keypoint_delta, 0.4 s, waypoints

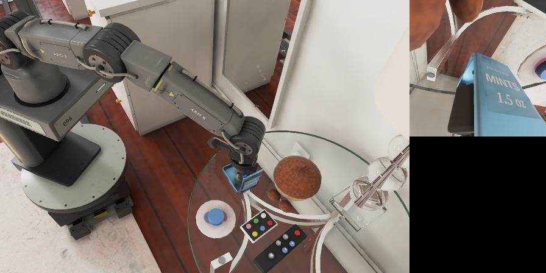R 103 736 428, 0 100 0, -38 0 -93, 40. Base. Camera 741, 1 78 62, 100 -1 0

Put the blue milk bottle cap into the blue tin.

R470440491500500498500500498 B500500500
